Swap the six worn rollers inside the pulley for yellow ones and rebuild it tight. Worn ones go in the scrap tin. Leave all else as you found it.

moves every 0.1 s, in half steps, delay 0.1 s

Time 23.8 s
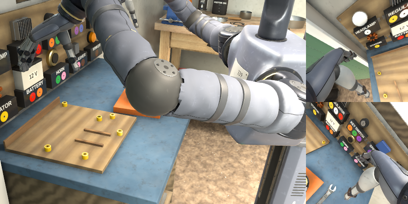C527 R472578552500600500400500496096t515488623i521606624m504606625r487607622l472604602e546580591 L440577436500600500600500504096t515512623i521394624m504394625r487393622l472396602e502558371

hold
B495500494
B482500479
R506498502 B467501461
L514492506 B456502447
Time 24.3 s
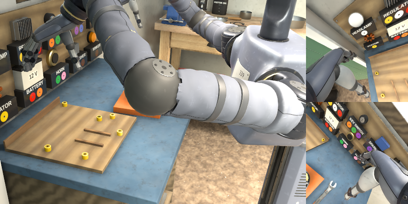C527 R475579554501600500400501498096t515488623i521606624m504606625r487607622l472604602e551580592 L441578438501600500600499502096t515512623i521394624m504394625r487393622l472396602e503558373

R520494506 L518490508 B453502444
R510496502 B457502451
B470501466
L486508492 B487500485
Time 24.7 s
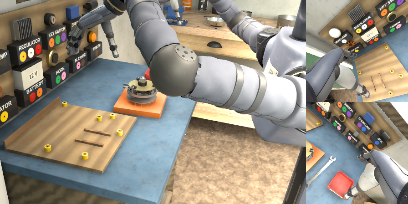C527 R518578573499600500401499515096t515488623i521606624m504606625r487607622l472604602e592580596 L464576465499600500599501484096t515512623i521394624m504394625r487393622l472396602e510558387

R484504494
L488506496
hold
hold
